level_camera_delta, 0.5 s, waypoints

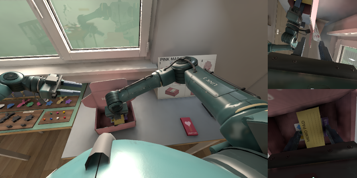R -92 512 287, -4 98 21, 98 0 22, 74. L -265 317 318, 88 41 22, -23 -4 97, 40. Base. Head -15 45. Camera 558, 0 71 71, 100 0 0

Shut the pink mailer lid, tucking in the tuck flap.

R532378507498464497491 L500500500 B499500500 E503496
